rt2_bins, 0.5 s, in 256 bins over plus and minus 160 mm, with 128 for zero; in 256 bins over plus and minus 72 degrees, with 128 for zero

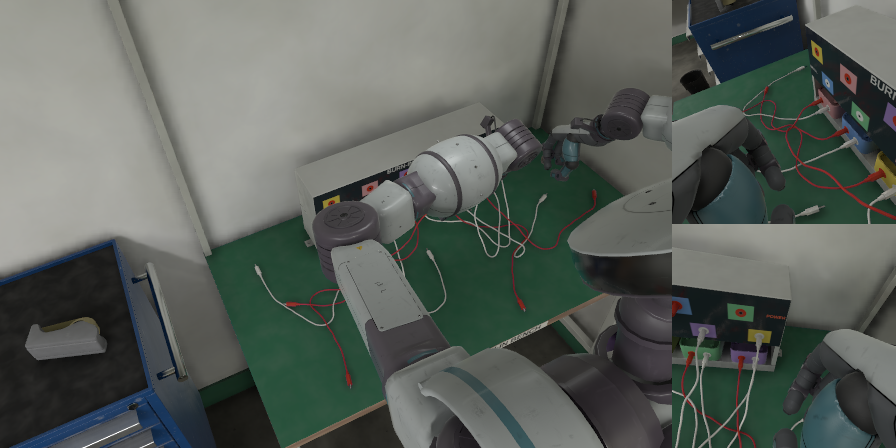R 622 -463 214, -5 34 -94, 93 -33 -17, 7, tips 24 39 133, 26 78 135, 9 55 93. L 657 -201 193, 26 -17 -95, -7 -99 15, 7, tips 24 -39 134, 27 -78 136, 9 -55 92. Base. Camera -124 405 1190, 64 -25 -73, -43 -90 -8

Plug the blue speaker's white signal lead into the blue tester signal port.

0 128 128 128 128 128 128 239 128 128 128 128 128 128 128 128 128 135 148 58 136 125 123 241 128 128 128 128 128 128 128 128 128 128 128 128
